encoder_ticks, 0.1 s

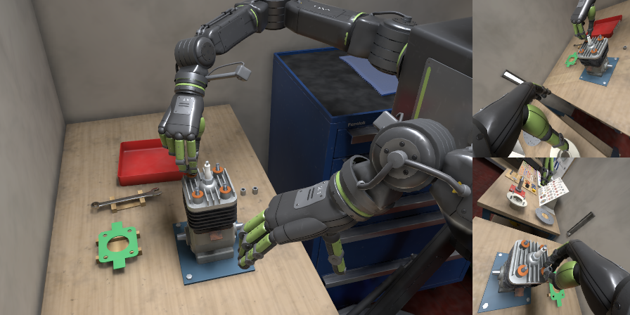R joints 101 66 -104 102 113 -45 -30, 492 -234 206, 6 10 -99, 55 83 11, 4, tips 16 37 124, 24 57 126, 6 55 125, -10 42 56, -22 42 51. L joints 101 50 -87 118 83 -65 33, 453 111 276, 0 0 -100, -78 62 0, 96, tips 15 12 123, 21 -106 124, 4 -106 125, -13 -107 122, -28 -104 102. Torso joints 431. Base. Camera 667 438 706, -31 -76 -57, -93 38 0
3195,2798,866,3213,3339,1533,1711,4,16,37,124,24,57,126,6,55,125,-10,42,56,-22,42,51,3200,2622,1058,3388,2988,1309,2421,96,15,12,123,21,-106,124,4,-106,125,-13,-107,122,-28,-104,102,431,0,0,2048

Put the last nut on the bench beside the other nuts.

3070,2750,1017,3078,3494,1364,1394,0,16,51,119,22,48,123,6,50,122,-11,42,56,-22,42,50,3201,2622,1058,3387,2990,1308,2420,96,15,12,123,21,-106,124,4,-106,125,-13,-107,122,-28,-104,102,431,0,0,2048
